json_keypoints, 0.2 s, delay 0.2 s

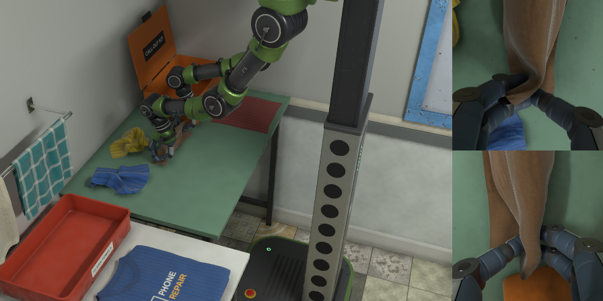R 557 -136 30, 25 0 -97, 97 0 25, 0, tips 0 -7 142, 12 9 145, -12 8 145. L 557 80 29, 25 0 -97, -97 -1 -25, 0, tips 0 4 141, 12 -8 145, -12 -1 142. Base. Camera -278 1647 1401, 27 -75 -60, -94 -34 1
{"right": {"points": [526.7, -136.3, 145.9, 546.9, -136.4, 27.2, 566.3, -136.4, 32.2], "thumb": [0.0, -7.3, 141.9], "index": [11.5, 9.0, 144.8], "middle": [-11.5, 7.7, 144.5]}, "left": {"points": [526.8, 80.0, 145.7, 547.1, 80.2, 27.0, 566.5, 80.3, 32.0], "thumb": [0.0, 3.8, 141.1], "index": [11.5, -7.8, 144.9], "middle": [-11.5, -1.4, 142.2]}, "base": [0.0, 0.0, 0.000]}

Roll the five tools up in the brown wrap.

{"right": {"points": [529.5, -136.5, 142.1, 548.9, -136.1, 23.3, 568.4, -136.1, 28.1], "thumb": [0.0, 9.3, 133.2], "index": [11.5, -6.6, 137.5], "middle": [-11.5, -6.8, 137.8]}, "left": {"points": [529.4, 80.4, 142.7, 549.3, 80.3, 24.0, 568.7, 80.4, 28.9], "thumb": [0.0, -11.2, 132.3], "index": [11.5, 8.7, 137.3], "middle": [-11.5, 6.7, 138.0]}, "base": [0.1, 0.0, 0.000]}
